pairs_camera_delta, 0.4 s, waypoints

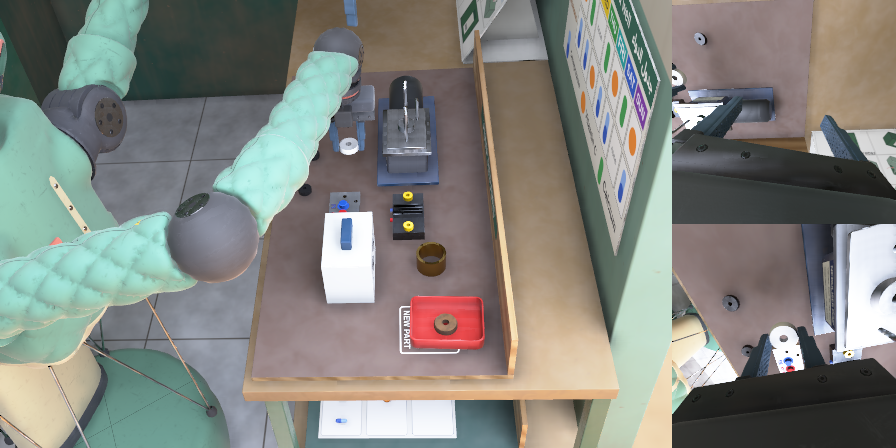R 24 -155 1551, 9 68 73, 99 -3 -10, 38. L 50 -443 1617, 9 68 73, 31 -72 63, 110. Camera 1125, -9 -68 -73

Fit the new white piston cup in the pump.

R: position x=+98 y=-103 z=-75 rotation rx=+0.0 ry=+0.1 rz=-0.1 grip=-6 | L: position x=+0 y=+0 z=+0 rotation rx=+0.0 ry=+0.0 rz=+0.0
